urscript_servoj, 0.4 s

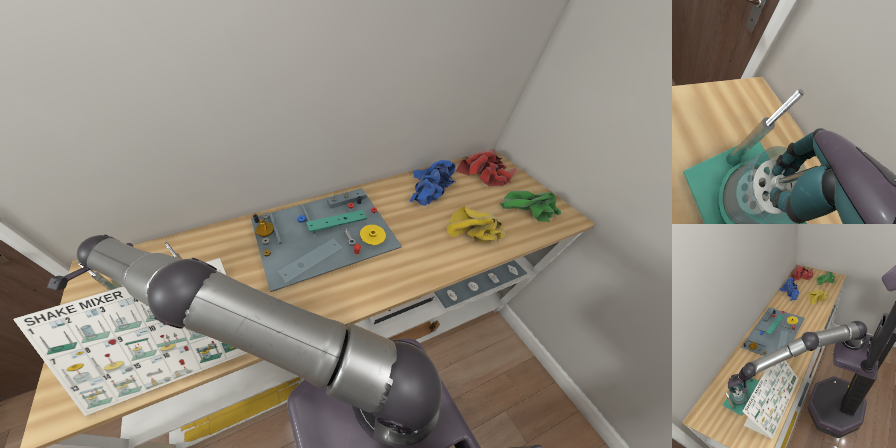R joints -50 75 -16 35 0 38 26, 624 533 127, -2 -2 -100, 91 41 -3, 13, tips 14 32 125, 24 60 126, 7 61 125, -10 43 56, -22 42 51. Torso joints 809. Base. Camera 15 128 832, 61 -25 -75, -37 -93 0
servoj([-0.8755, 1.3139, -0.2798, 0.6144, 0.0005, 0.6552, 0.4574])
rq_move(220)
set_thumb([0.014, 0.032, 0.125])
set_index([0.024, 0.060, 0.126])
set_middle([0.007, 0.061, 0.125])
set_ring([-0.010, 0.043, 0.056])
set_little([-0.022, 0.042, 0.051])
set_torso([0.809])
set_base([0.000, 0.000, 0.0000])

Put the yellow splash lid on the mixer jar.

servoj([-0.8700, 1.1979, -0.2684, 0.6111, -0.0001, 0.7686, 0.4201])
rq_move(189)
set_thumb([0.015, 0.026, 0.125])
set_index([0.024, 0.068, 0.126])
set_middle([0.007, 0.068, 0.125])
set_ring([-0.010, 0.042, 0.060])
set_little([-0.022, 0.041, 0.054])
